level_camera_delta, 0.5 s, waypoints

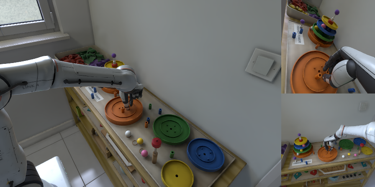R -57 601 678, 1 100 0, 12 0 99, 8, tips 21 50 176, 34 78 177, 8 82 177, -15 61 79, -31 60 72. Base. Camera 663, 1 61 79, 100 -2 0

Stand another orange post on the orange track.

R486461521500526500511t500495500i500509500m501505500r500497511l501497509 B500500500
